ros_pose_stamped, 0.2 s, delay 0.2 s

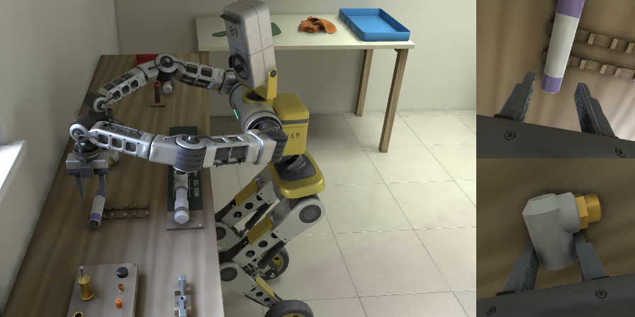R 577 -86 21, 0 0 -100, 31 95 0, 40. L 586 259 103, 0 1 -100, -99 10 0, 48. Base. Camera 427 1507 953, -18 -83 -52, -98 20 2
right_pose: {position: {x: 0.5765, y: -0.0856, z: 0.0213}, orientation: {x: 0.155, y: 0.988, z: 0.001, w: 0.001}}
right_gripper: {position: 0.0403}
left_pose: {position: {x: 0.5863, y: 0.2588, z: 0.1034}, orientation: {x: -0.671, y: 0.742, z: 0.000, w: 0.003}}
left_gripper: {position: 0.0481}
base: {forward: 0.0000, left: 0.0000, turn_left: 0.000}

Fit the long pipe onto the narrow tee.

right_pose: {position: {x: 0.5767, y: -0.0855, z: 0.0212}, orientation: {x: 0.155, y: 0.988, z: 0.002, w: 0.002}}
right_gripper: {position: 0.0007}
left_pose: {position: {x: 0.5835, y: 0.2320, z: 0.0548}, orientation: {x: -0.674, y: 0.739, z: 0.002, w: -0.001}}
